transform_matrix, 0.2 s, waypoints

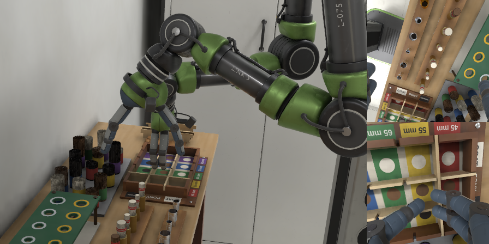R 370 -122 58, 0 14 -99, 2 99 14, 7, tips 0 -12 145, 12 12 146, -12 12 146. L 360 162 223, 0 0 -100, 96 26 0, 126, tips 0 75 145, 12 -74 147, -12 -74 147. Base. Camera 160 1187 675, 11 -93 -36, -99 -14 5
right matrix: -1.000 0.020 -0.005 0.370 0.019 0.990 0.141 -0.122 0.008 0.141 -0.990 0.058; gripper: 0.007; thumb: 0.000 -0.012 0.145; index: 0.012 0.012 0.146; middle: -0.012 0.012 0.146
left matrix: -0.263 0.965 -0.004 0.360 0.965 0.263 -0.001 0.162 0.000 -0.004 -1.000 0.223; gripper: 0.126; thumb: 0.000 0.075 0.145; index: 0.012 -0.074 0.147; middle: -0.012 -0.074 0.147
base: 0.000 0.000 0.000

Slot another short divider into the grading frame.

right matrix: -1.000 0.020 -0.002 0.377 0.019 0.992 0.122 -0.190 0.004 0.122 -0.993 0.063; gripper: 0.009; thumb: 0.000 -0.014 0.145; index: 0.012 0.013 0.147; middle: -0.012 0.013 0.146
left matrix: -0.263 0.965 -0.004 0.360 0.965 0.263 0.001 0.161 0.002 -0.004 -1.000 0.223
